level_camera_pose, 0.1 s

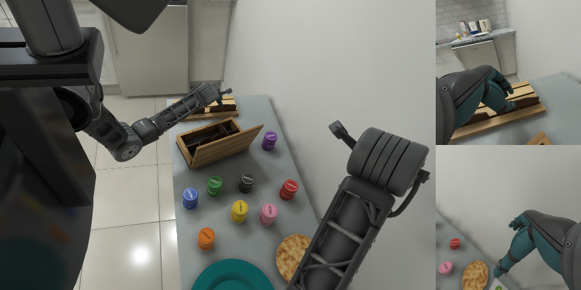R 337 459 274, 4 99 10, 92 -7 39, 96, tips 15 -12 123, 21 106 124, 4 106 125, -13 107 122. L 80 851 914, 39 90 18, 25 8 -97, 17, tips 15 -30 125, 24 -63 125, 6 -63 125, -10 -40 66. Base. Camera 943, 7 79 61, 100 -8 0
R584615318504599510592493539096t500500500i500500500m500500500r500500500 L520713478539590518525508403017t500500500i500500500m500500500r500500500 B500500500

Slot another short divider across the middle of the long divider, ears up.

hold
